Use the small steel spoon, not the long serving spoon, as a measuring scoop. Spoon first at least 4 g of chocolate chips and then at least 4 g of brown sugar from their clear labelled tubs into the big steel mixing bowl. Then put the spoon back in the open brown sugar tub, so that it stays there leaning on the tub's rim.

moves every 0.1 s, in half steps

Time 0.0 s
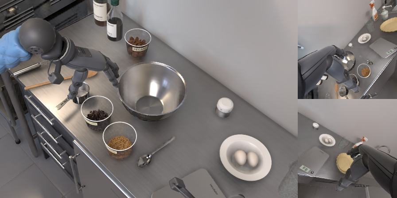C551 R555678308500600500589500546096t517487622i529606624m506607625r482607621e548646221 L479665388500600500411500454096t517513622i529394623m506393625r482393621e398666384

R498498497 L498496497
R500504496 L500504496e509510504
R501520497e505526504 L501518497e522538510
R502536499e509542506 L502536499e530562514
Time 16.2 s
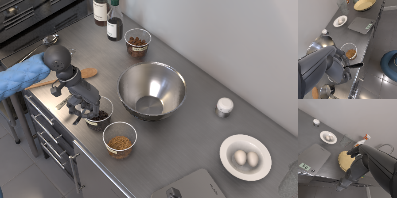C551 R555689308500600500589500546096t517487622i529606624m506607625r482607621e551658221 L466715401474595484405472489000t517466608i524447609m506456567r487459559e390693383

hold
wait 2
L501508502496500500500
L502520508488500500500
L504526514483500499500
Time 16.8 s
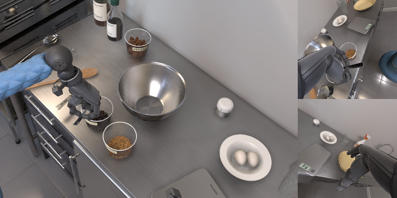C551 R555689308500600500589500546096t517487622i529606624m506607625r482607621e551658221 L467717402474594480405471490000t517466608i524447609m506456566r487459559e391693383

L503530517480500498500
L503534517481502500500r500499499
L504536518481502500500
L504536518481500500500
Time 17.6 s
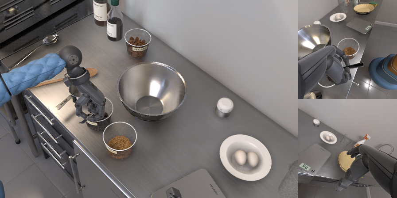C551 R555689308500600500589500546096t517487622i529606624m506607625r482607621e551658221 L469733410474587458405470498000t517466608i524447609m506456567r487459560e398691386

L504518510
Re499502503 L504516510500500500500e519488505
L502512508m500500499r500500499
L501504502500500500500
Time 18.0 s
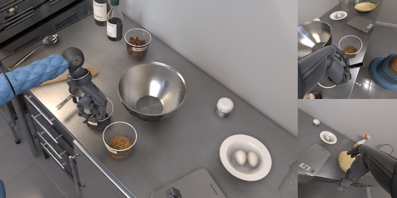C551 R555689308500600500589500546096t517487622i529606623m506607625r482607621e551658221 L470737413474586457405470499000t517466608i524447609m506456568r487459560e400689387

hold
hold
hold
hold
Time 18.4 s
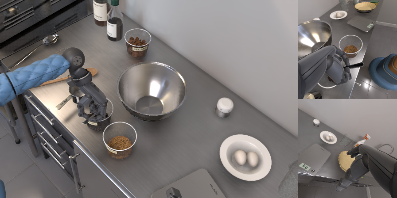C551 R555689308500600500589500546096t517487622i529606623m506607625r482607621e551658221 L470737413473586456405470499000t517466608i524447609m506456567r487459559e401689387

Lt501497498i500503498
Lt500499500i500501500
Lt500501500i500499500
Li500498500
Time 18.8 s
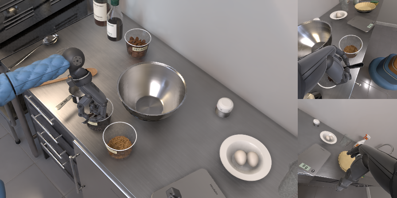C551 R555689308500600500589500546096t517487622i529606624m506607625r482607621e551658221 L470737413473586457405470499000t517467608i524447609m506456567r487459559e401689387

Lt500502500i500497500
Lt500503500i500497500
Lt500506500i500493500m500500501r500500501
Lt500510501i501488500m500500504r500501504
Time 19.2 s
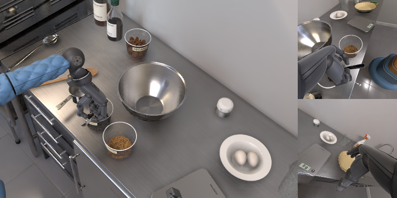C551 R555689308500600500589500546096t517487622i529606624m506607625r482607621e551658221 L470737413473586457405470499006t517471608i525441609m506456567r487459560e401689387

Lt500508500i501489500m500500506r500501505
Lt501503500m500500506r500501505
Lt500500499m500500504r500500504
Lt500499499
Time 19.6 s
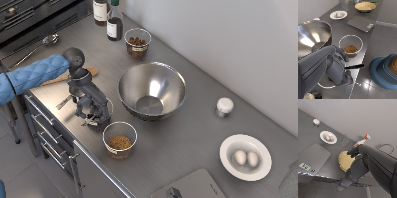C551 R555689308500600500589500546096t517487622i529606624m506607625r482607621e551658221 L470737413473586457405470499015t517476608i526432609m506456574r487460566e401689387

Lm500500501
Lm500500501
L499494498
L502486499
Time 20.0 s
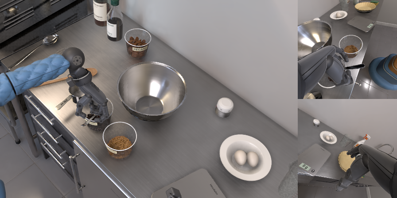C551 R555689308500600500589500546096t517487622i529606624m506607625r482607621e551658221 L470737413473586457405470499015t517476607i526432609m506456575r487460566e401689387

L504478502
L504470502
L503464501
L503460498
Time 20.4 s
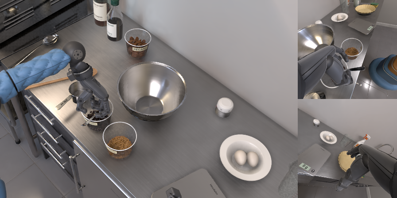C551 R555689308500600500589500546096t517487622i529606624m506607625r482607621e551658221 L471731414474586457405470499015t517476607i526432609m506456575r487460566e402688387

L502464496
L501478497
hold
hold
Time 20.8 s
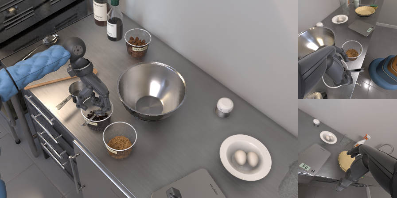C551 R555689308500600500589500546096t517487622i529606624m506607625r482607621e551658221 L471727414473586457405470499015t517476607i526432609m506456575r487460566e403686387

hold
hold
hold
hold
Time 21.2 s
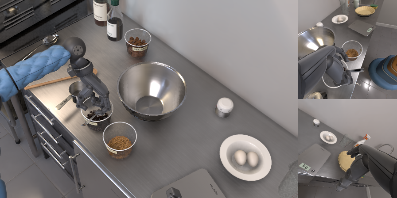C551 R555689308500600500589500546096t517487622i529606624m506607625r482607621e551658221 L471727414473586457405470499015t517476607i526432609m506456575r487460566e403687387

hold
Lt500501501i500499502m500500501
Lt500506508i501491510m500499512
Lt499519515i502477515m500485534
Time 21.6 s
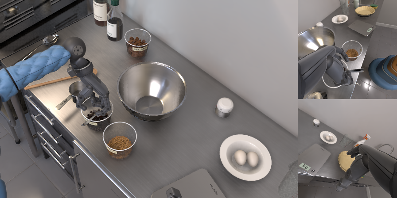C551 R555689308500600500589500546096t517487622i529606624m506607625r482607621e551658221 L471727414473586457405470499021t517479612i526426616m506456582r487460566e403687387

Lt500531514i503469512m500462546
Lt500529507i502475504m500442536
Lm500456516
Lt501508498i501494498m500473501
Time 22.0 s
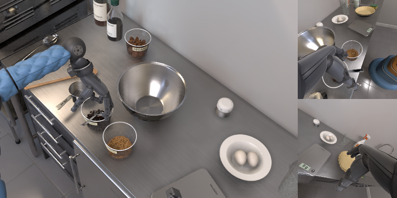C551 R555689308500600500589500546096t517487622i529606624m506607625r482607621e551658221 L471727414473586457405470499094t517510623i529397624m506402625r487460566e403687387

Lm500488499
Lt500502499
hold
hold
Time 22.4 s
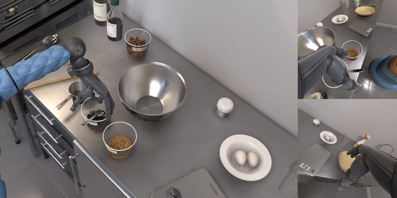C551 R555689308500600500589500546096t517487622i529606623m506607625r482607621e551658221 L471727414473586457405470499096t517512622i529394623m506393625r487460566e403687387

hold
hold
hold
hold
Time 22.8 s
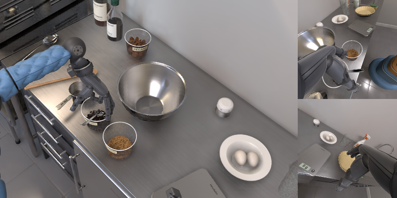C551 R555689308500600500589500546096t517487622i529606624m506607625r482607621e551658221 L471727414473586457405470499096t517513622i529394623m506393625r487460566e403687387

L498496497499500498500t500498501i500501501m500501500
L497496495499498494500t500487502i499511502m500506500
L494496494499496487500t500482502i498517502m500512500
L490498495497494480500i499514500m500512500
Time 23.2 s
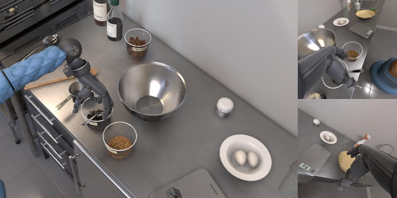C551 R555689308500600500589500546096t517487622i529606624m506607625r482607621e551658221 L471727414480587455403477497077t517499624i528408625m506402625r487460566e401688387

L490500495495492477500t500489500i499509499m500512500
L490500495496492474500t500489500i499510500m500512500
L489498493496492474500t500486500i499512500m500512500
L487500494496492474500t500487500i499512500m500512500
